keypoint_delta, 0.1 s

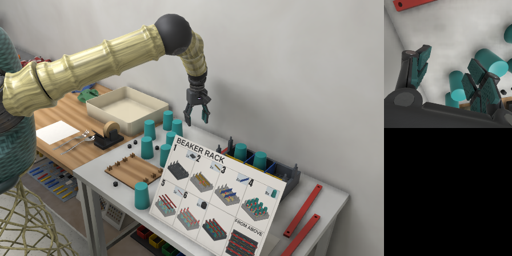R 36 788 1439, 1 100 0, -94 1 -34, 68. Camera 926, 1 50 87, 100 -2 0

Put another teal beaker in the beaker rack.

R459507531499501501499500500
